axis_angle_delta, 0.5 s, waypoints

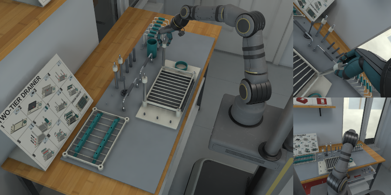R 521 -224 199, -2 0 -100, 100 3 -2, 16, tips 12 24 104, 21 53 105, 4 52 105. Base. Camera 156 947 1141, 25 -63 -74, -93 -37 0

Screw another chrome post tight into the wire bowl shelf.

position: 0.0 0.0 0.1; rotation: 0.00 -0.02 -1.00 54.8; gripper: 0.1; thumb: 0.2 1.8 -0.5; index: -0.2 -0.9 -0.3; middle: 0.0 -0.9 -0.4
base: 0.0 0.0 0.0
